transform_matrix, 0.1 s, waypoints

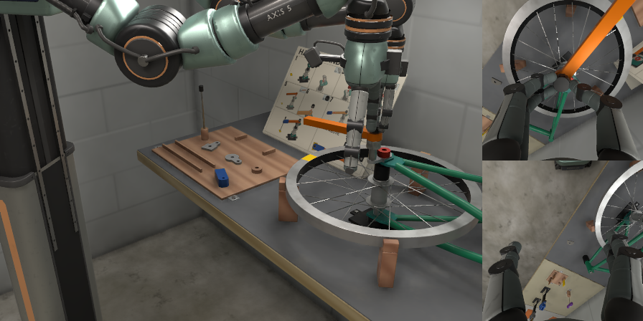R 619 -137 1159, 0 0 -100, 0 100 0, 126, tips 0 -75 146, 12 74 147, -12 74 147. L 622 195 1061, -6 -1 -100, -17 98 0, 18, tips 0 18 145, 12 -17 146, -12 -17 146. Base. Camera 681 -831 1461, -29 85 -44, 95 32 -2
right matrix: -1.000 0.001 -0.002 0.619 0.001 1.000 -0.001 -0.137 0.002 -0.001 -1.000 1.159; gripper: 0.126; thumb: 0.000 -0.075 0.146; index: 0.012 0.074 0.147; middle: -0.012 0.074 0.147
left matrix: -0.983 -0.175 -0.056 0.622 -0.175 0.985 -0.007 0.195 0.057 0.003 -0.998 1.061; gripper: 0.018; thumb: 0.000 0.018 0.145; index: 0.012 -0.017 0.146; middle: -0.012 -0.017 0.146
base: 0.000 0.000 0.000

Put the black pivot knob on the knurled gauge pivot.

right matrix: -1.000 0.001 -0.002 0.619 0.001 1.000 -0.001 -0.136 0.002 -0.001 -1.000 1.159
left matrix: -0.726 0.686 -0.042 0.623 0.685 0.727 0.044 0.194 0.060 0.003 -0.998 1.059; gripper: 0.004; thumb: 0.000 0.009 0.142; index: 0.012 -0.009 0.143; middle: -0.012 -0.012 0.144
